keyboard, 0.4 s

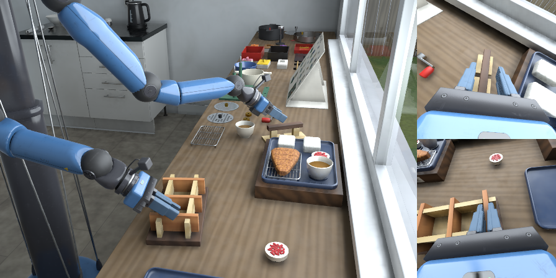R -108 598 808, 79 60 -7, -8 0 -100, 11. L 251 578 1359, 78 60 16, 20 0 -98, 46. Base. Camera 682, -1 44 90, 100 3 0

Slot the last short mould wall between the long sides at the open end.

R> f8 x4
